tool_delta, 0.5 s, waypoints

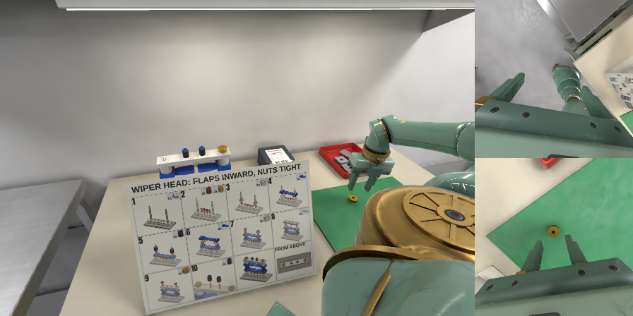R 405 487 519, -1 100 0, 100 1 -8, 44. L -484 166 -67, 0 100 0, 66 0 75, 110. Base. Head -49 35. Camera 567, 0 58 81, 100 0 0

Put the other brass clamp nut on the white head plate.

R502499559500500527500 L500500500 B500500500 E501500
